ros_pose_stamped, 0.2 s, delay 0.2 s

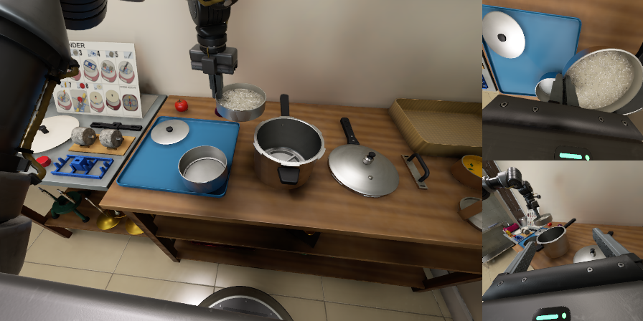R 396 -393 276, 71 70 -7, 70 -71 -8, 110. L 632 147 213, 0 1 -100, -12 -99 -1, 4. Base. Head 8 49. Camera 128 10 519, 64 9 -76, 13 -99 0
right_pose: {position: {x: 0.3961, y: -0.3932, z: 0.2763}, orientation: {x: -0.686, y: -0.254, z: -0.620, w: 0.284}}
right_gripper: {position: 0.1100}
left_pose: {position: {x: 0.6324, y: 0.1468, z: 0.2130}, orientation: {x: -0.998, y: 0.058, z: 0.000, w: 0.003}}
left_gripper: {position: 0.0038}
base: {forward: 0.0000, left: 0.0000, turn_left: 0.000}
head: {pan: 0.132, tilt: 0.862}

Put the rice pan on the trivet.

right_pose: {position: {x: 0.3959, y: -0.3934, z: 0.2762}, orientation: {x: -0.686, y: -0.254, z: -0.620, w: 0.284}}
left_pose: {position: {x: 0.5888, y: 0.0565, z: 0.2337}, orientation: {x: -0.999, y: 0.048, z: 0.003, w: -0.006}}
left_gripper: {position: 0.0000}
